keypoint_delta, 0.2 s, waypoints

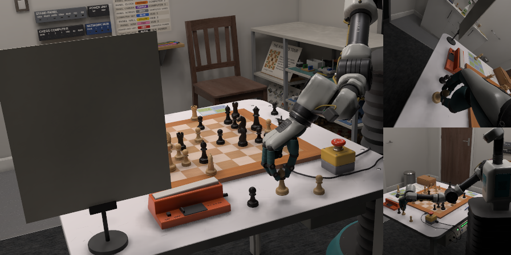R 186 517 1079, 0 100 0, -98 0 -20, 9, tips 15 33 124, 23 59 125, 6 56 125, -10 40 61, -21 39 55. Base. Camera 591, -2 33 94, 100 7 0

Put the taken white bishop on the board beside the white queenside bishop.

R500500500491501499508501502t501507498i499496499m500497498r500500498l501501499 B500500500
